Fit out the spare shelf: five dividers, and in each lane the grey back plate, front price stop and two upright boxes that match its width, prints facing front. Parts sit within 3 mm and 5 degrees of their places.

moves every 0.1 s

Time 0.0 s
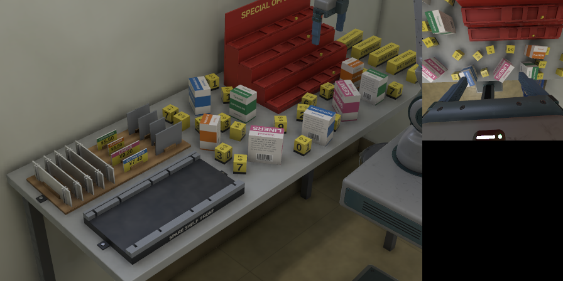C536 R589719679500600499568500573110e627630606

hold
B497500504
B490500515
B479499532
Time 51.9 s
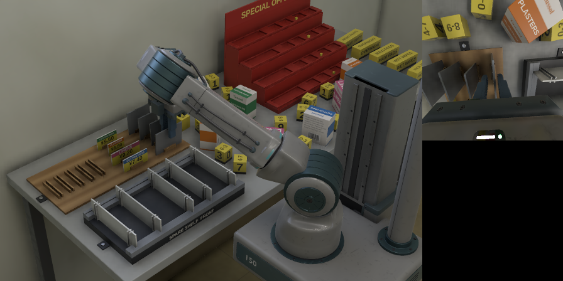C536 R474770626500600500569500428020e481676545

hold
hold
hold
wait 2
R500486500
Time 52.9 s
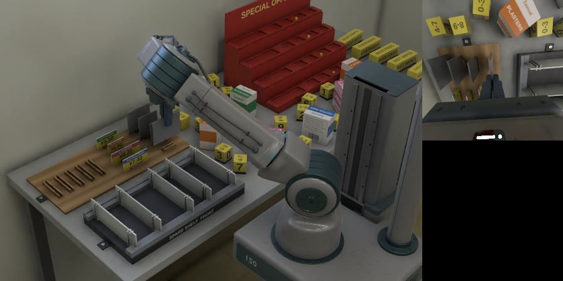C536 R473757621500600500569500428003e483669539

R488471458
R486476452
R485480449
R485485448
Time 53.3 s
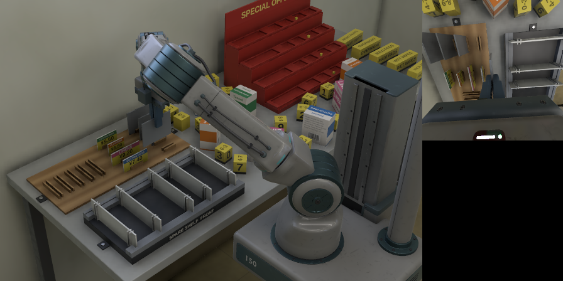C536 R467747603500600500569500428003e487660522

R485488448e510488455
R484493447
R484497447
R486504452
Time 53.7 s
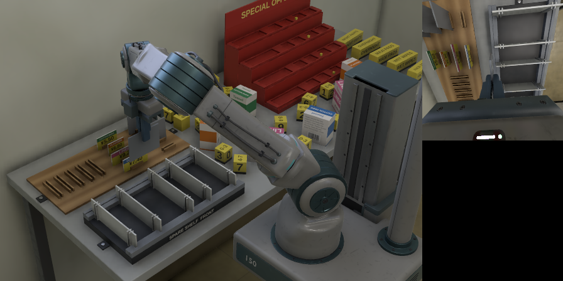C536 R461744582500600500569500428003e491656504

R489511460500500500500
R492518474
R496520486
R499514496
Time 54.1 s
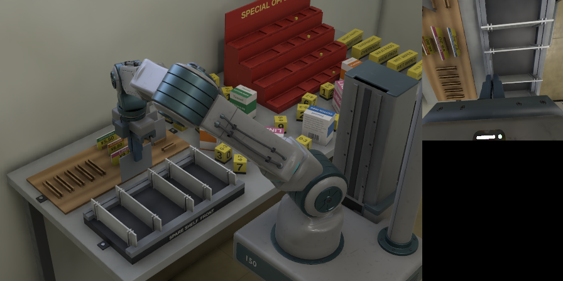C536 R458750570500600500569500428003e492657496

hold
hold
hold
R500500500
R500502499
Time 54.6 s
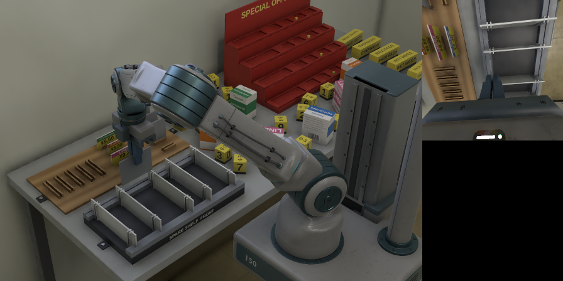C536 R458751569500600500569500428003e492657496

R500504499
R500505500
R500506500
R500506500
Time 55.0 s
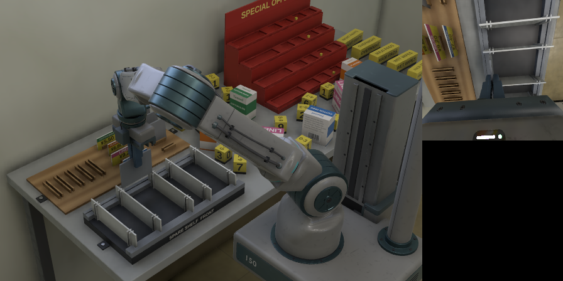C536 R458753569500600500569500428003e491658496

R500506500
R500506500
R500506500e496505499
R500506500
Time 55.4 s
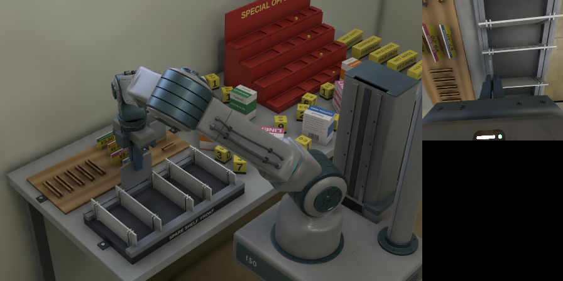C536 R458756569500600500569500428003e490659497

R500506500
R500506500
R500506500
R500506500
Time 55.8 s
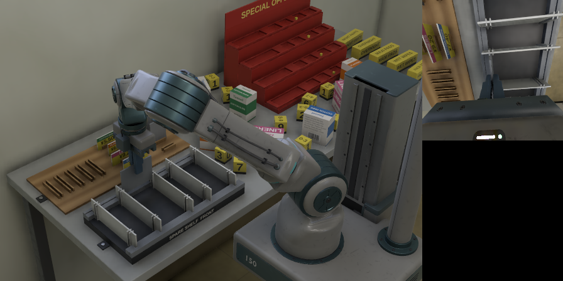C536 R458759569500600500569500428003e489660497

R500506500
R500506500
R500506500
R501506500
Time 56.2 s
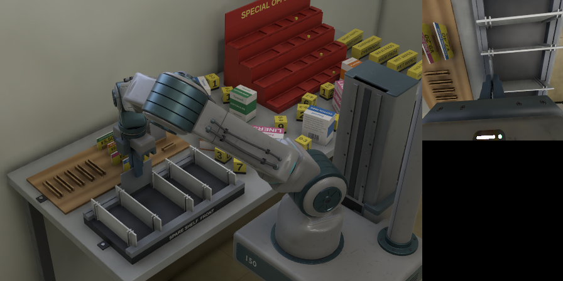C536 R458761569500600500569500428003e488661497

R501506500
R500506500
R500506500
R500506500
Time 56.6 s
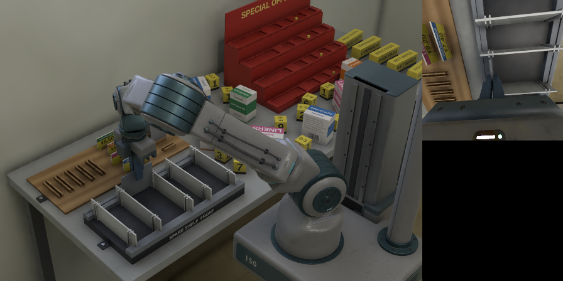C536 R458764569500600500569500428003e487662498

R500505499
R500505499
R500505500
R500505500
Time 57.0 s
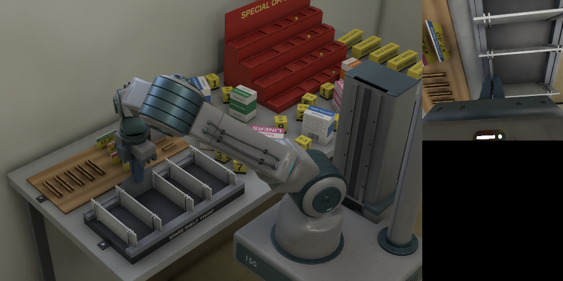C536 R458766569500600500569500428003e486663498

R500503500
hold
hold
R500500500499500500517
hold
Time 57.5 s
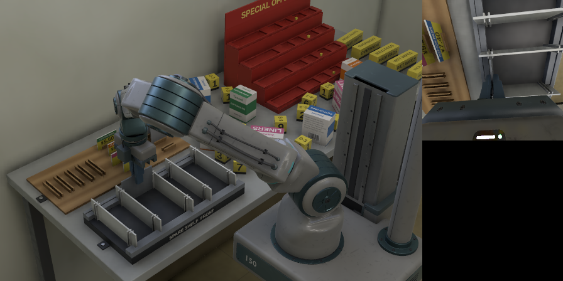C536 R458766569500600500569500428010e486663498

R500500501500500500500
hold
R500500500
hold
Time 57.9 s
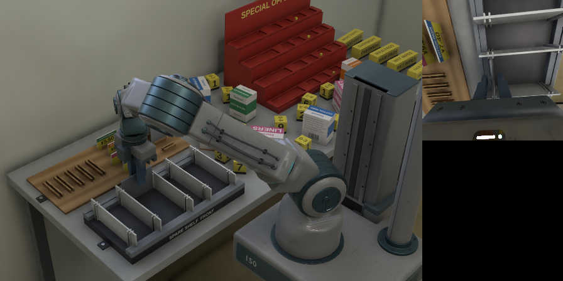C536 R458766569500600500569500428020e486663498

hold
hold
R500486500
R500473501
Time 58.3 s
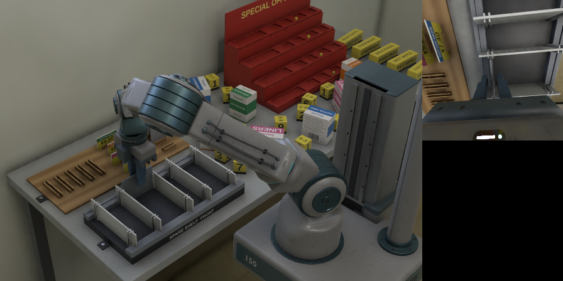C536 R458765569500600500569500428020e486663498

R501466504
R502469509e508491501
R503473522
R505478536
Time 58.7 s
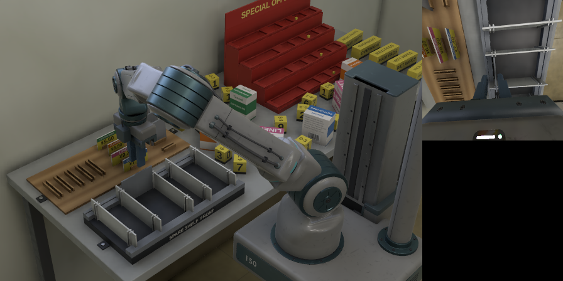C536 R458752573500600500569500428020e490658499

R507485547
R507491551
R507495552
R507498553
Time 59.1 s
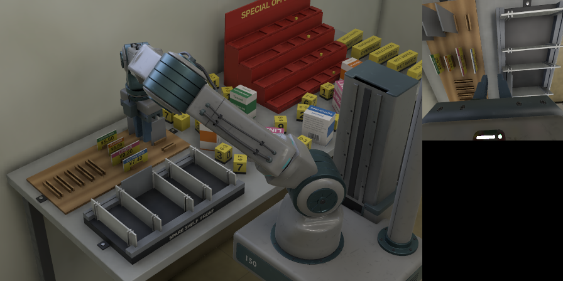C536 R461747593500600500569499428020e487660514

R507502553
R507505553e490518543
R507508552e492521543
R507511551
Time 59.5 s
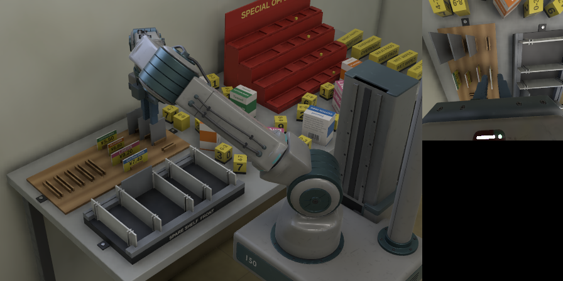C536 R464749614500600499569499428020e483667532

R507516548
R507520544
R504522531
R502521518
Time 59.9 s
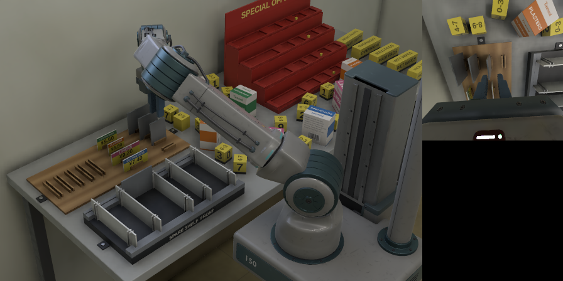C536 R466757632500600499569499428020e482676549

R501513506
R501505502
hold
hold
hold
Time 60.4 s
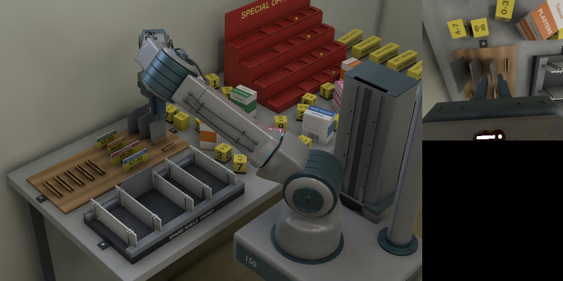C536 R466760634500600500569500428020e482678550

hold
R500505500
R499510500
R499517500
R500520500
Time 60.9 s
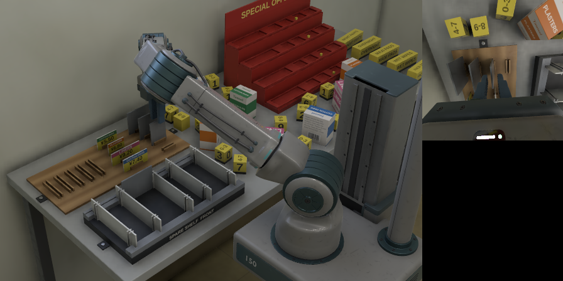C536 R466764634500600500569500428020e481679551

R501519500
R501514500
R500507499
hold
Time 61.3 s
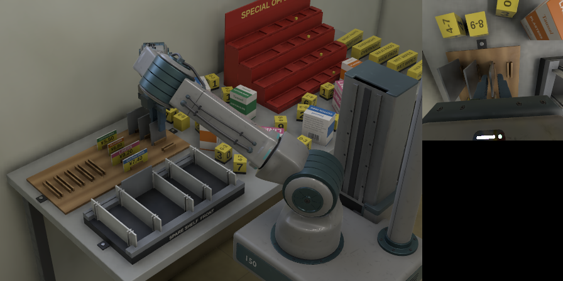C536 R466770634500600500569500428020e480682552

hold
R500499500500500500480
hold
hold
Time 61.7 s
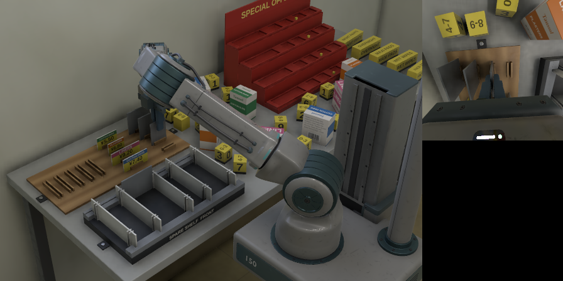C536 R466770633500600500569500428003e480682552

hold
hold
hold
R500486500e500496496
R500472498
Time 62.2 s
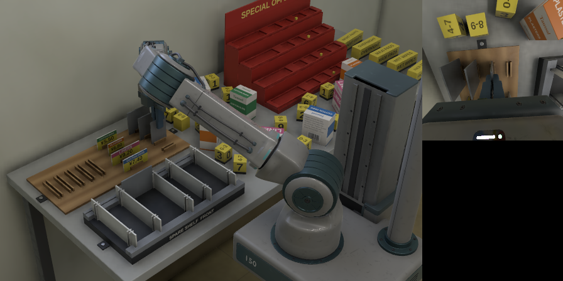C536 R466766634500600499569499428003e480681551

R501463488
R503463476
R505465463
R505468455
